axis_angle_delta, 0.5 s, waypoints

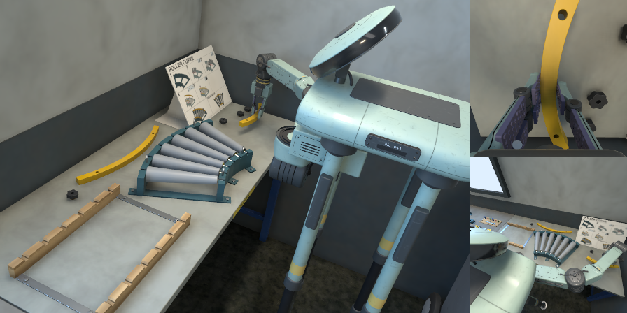R 543 -577 852, 0 0 -100, 100 1 0, 22. Base. Camera 33 1082 1668, 28 -80 -53, -90 -41 14

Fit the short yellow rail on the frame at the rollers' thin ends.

position: -1.0 6.5 8.6; rotation: -0.01 0.00 1.00 24.8; gripper: 1.2
